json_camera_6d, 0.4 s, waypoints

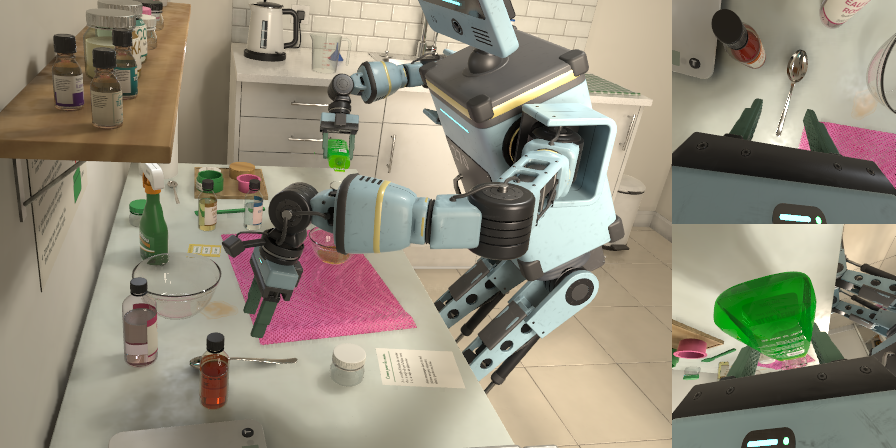R 6 -203 1872, -4 98 -17, 99 5 10, 64. L -135 157 1057, -35 87 34, -29 -44 85, 58. Base. Camera 714, 10 -90 -43
{"right": {"position": [0.006, -0.203, 1.872], "rotation": [-0.112, 0.169, 0.979, 0.993, 0.054, 0.104], "gripper": 0.064}, "left": {"position": [-0.135, 0.157, 1.057], "rotation": [-0.891, -0.197, -0.409, -0.291, -0.443, 0.848], "gripper": 0.058}, "base": [0.000, 0.000, 0.000]}

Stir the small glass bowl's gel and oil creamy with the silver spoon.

{"right": {"position": [0.000, -0.152, 1.914], "rotation": [-0.084, 0.242, 0.967, 0.995, 0.078, 0.067], "gripper": 0.062}, "left": {"position": [-0.135, 0.157, 1.057], "rotation": [-0.891, -0.197, -0.408, -0.291, -0.443, 0.848], "gripper": 0.058}, "base": [0.000, 0.000, 0.000]}
